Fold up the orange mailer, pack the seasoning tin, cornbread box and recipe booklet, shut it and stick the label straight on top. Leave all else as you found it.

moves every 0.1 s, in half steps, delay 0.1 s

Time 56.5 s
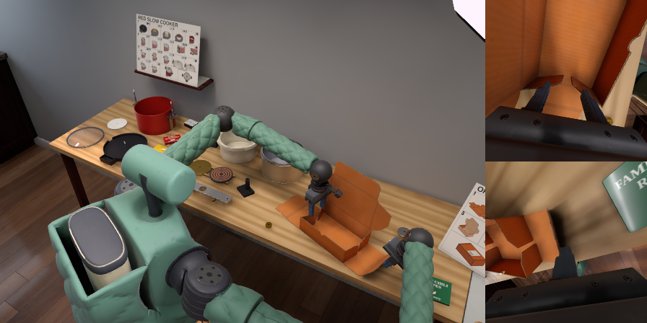C538 R623805487472590533558543431000e584757355 L569800553502600501423502436058e469732630

R482512522518500514520
R480482522502500502500
R476458526496500496540
R470454534498500498524
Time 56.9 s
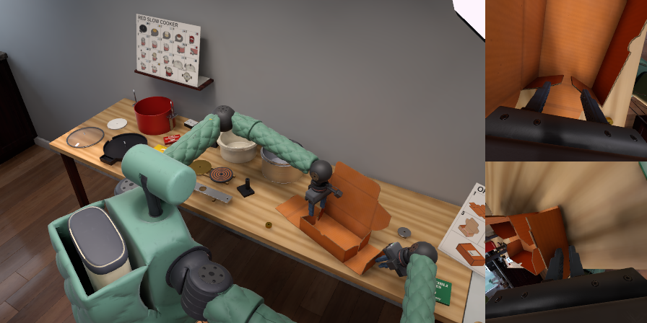C538 R618805493461580546551560439030e584759355 L569800553502600501423502436058e469732630

R466468538502500502528
R464484538508500506500
R468496534508500506500
R482500518
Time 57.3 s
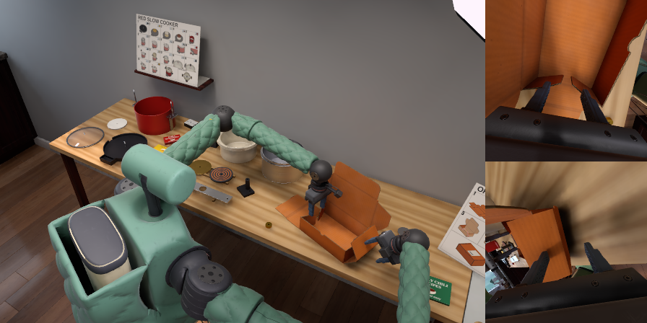C538 R613800500460578548550562440068e585760357 L569800553502600501423502436058e469732630

hold
hold
L492526506
L490526510
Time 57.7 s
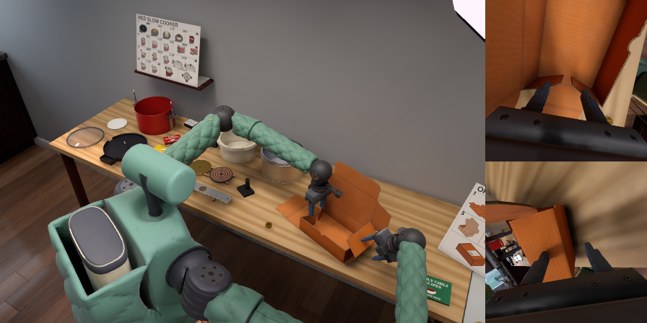C538 R611800502459577550549564441068e585761358 L569800553502600501423502436058e469732630

L486526514
R492500508500500500491 L486526516
R468498536498500498500e514502528 L486526514498500504500
R448498562492500494482e524500550 L490526508496500508500e508516496
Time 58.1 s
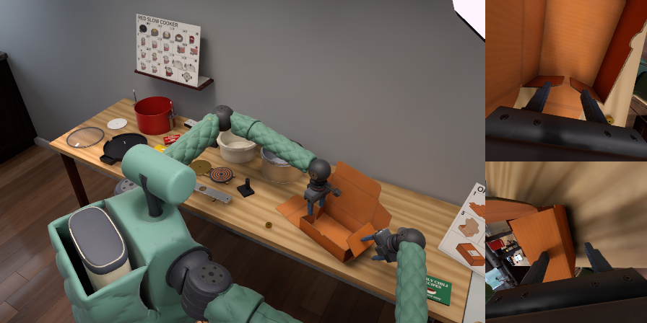C538 R610800503459576550548565441060e585761358 L568800555502600501423502436058e467732631

R446498566484500486500e530496564 L490526504496498510500
R460502550478500478500e528490562 L492526504496498508500
R482510532480506466500e520486544
R500522518486514454500e512482526
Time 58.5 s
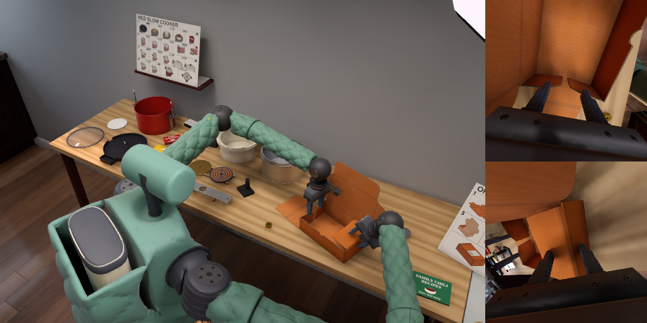C538 R601800515469586540555551434050e590759369 L567800555499600498423498436058e467732631

R512530512490516444500e508488518
R518532508490512442500 L496526502498500504500
R524530504492510442500
R524528498492506448489
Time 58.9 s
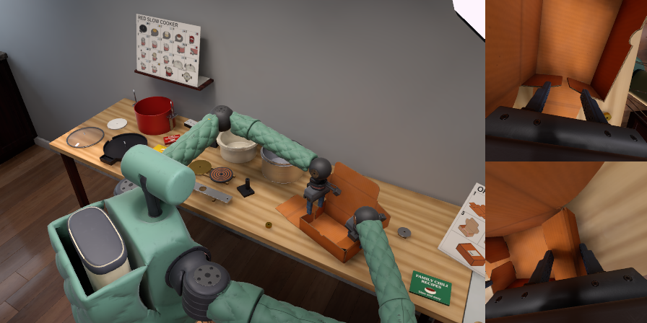C538 R604806517509594534563521425050e592756372 L567800555498600498423497436058e467732631

R518526496492504460500
R512520498494502472460
R504512500496500484460
R502504500
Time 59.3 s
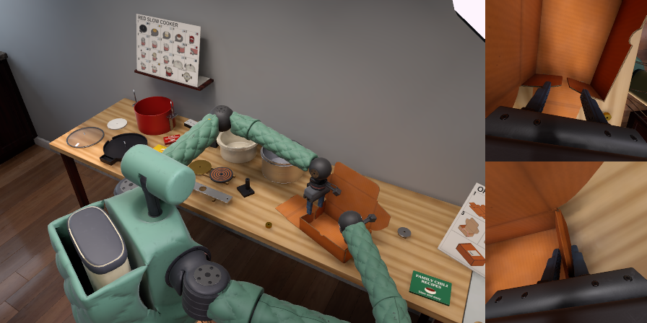C538 R607811516534589529564501423015e593757374 L567800555498600498423497436058e467732631

hold
R496504506500500500497 L496524504
R494510506 L496512506502502498500
R494518506 L492498510504502496500
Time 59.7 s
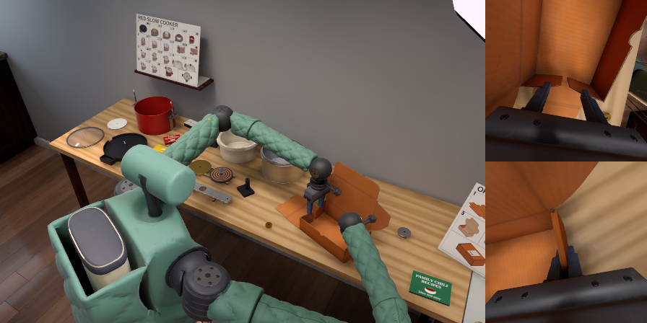C538 R608812515535589529564500423008e593757374 L567800555498600498424497436058e468732631

R494524506 L478486528
R494530506 L462476544502494498485e458486524
R494530504 L454480550500466498500
R494532502500500502505 L456494546500434500470
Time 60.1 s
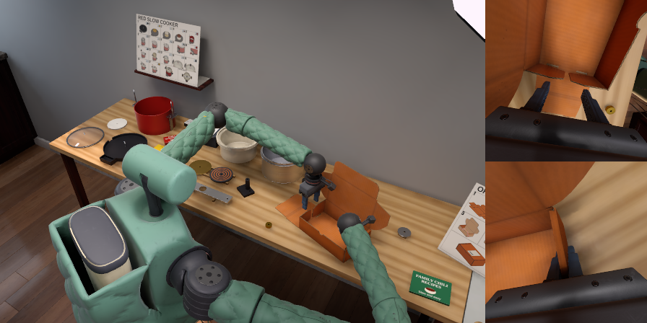C538 R608814516536588529564499423009e593758374 L562797562500600500427501432057e461730635

R494534502 L458506546500418502500e458504522
R496534502 L460508550500414500485e454502522
R496538502 L456512552500416500500e448506524
R496538502 L452518556500416500484e446514524
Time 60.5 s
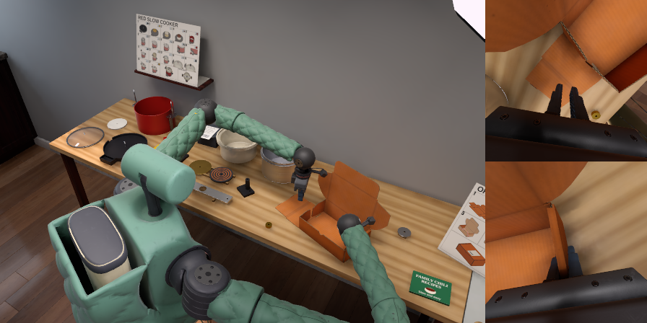C538 R608815516535589529564500423009e593758375 L553798572500600500477500403015e450729641

R498526502 L452526556500416500500e444518524
R498518504 L450536554500418500500e444518522
R498516502 L446548556500418500500e440524522
L446554556500424500500e440528520
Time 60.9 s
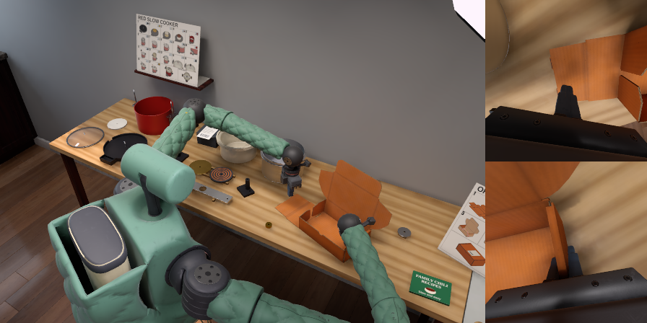C538 R607816516534590528564500423009e593758375 L543806584500600500539500408000e437731646

L464534534498452500500
L486510512
L498498500
hold
